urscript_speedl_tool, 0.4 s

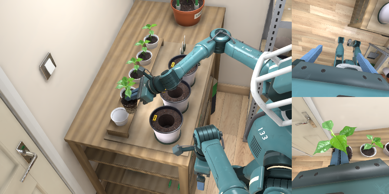R -184 1024 830, -83 54 10, 12 0 99, 5. L 85 985 467, 0 100 0, 29 0 96, 110. Base. Camera 2111, -9 78 62, 99 11 0

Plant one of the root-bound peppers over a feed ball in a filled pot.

speedl(in_tool([-0.118, -0.032, -0.180, 0.00, 0.00, 0.00]), a=5) # right
rq_move(239) # right
speedl(in_tool([0.000, 0.000, 0.000, 0.00, 0.00, 0.00]), a=5) # left
rq_move(0) # left
set_base([0.000, 0.000, 0.000])
